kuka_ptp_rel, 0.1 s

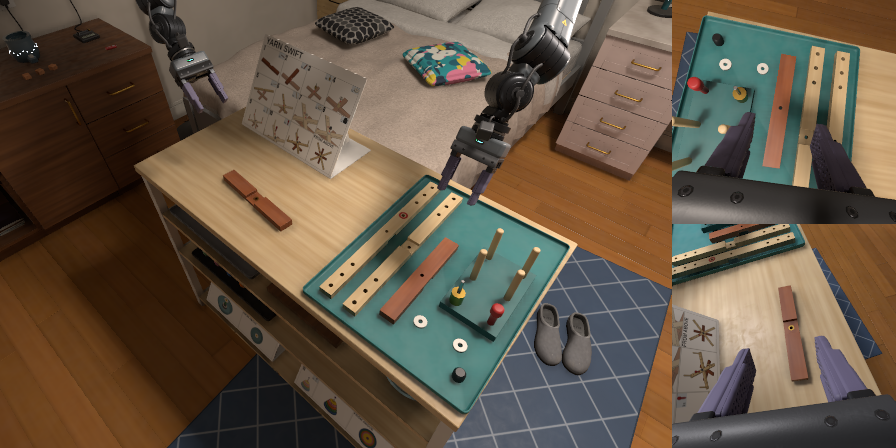R joints 45 49 -92 87 -22 15 -146, 416 -134 244, 10 74 -67, 99 -13 0, 62. L joints -44 46 18 99 -30 -17 -130, 311 528 246, 53 -1 -85, -1 -100 0, 58. Torso joints 756. Base. Camera 948 739 825, -52 -44 -74, -64 76 0

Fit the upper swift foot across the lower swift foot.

R: PTP_REL {A1 0.34, A2 0.29, A3 -0.21, A4 0.50, A5 0.00, A6 -0.11, A7 0.27}
L: PTP_REL {A1 -0.35, A2 0.02, A3 0.50, A4 0.51, A5 -0.33, A6 -0.18, A7 0.29}
SET_torso({t1 -9.4})
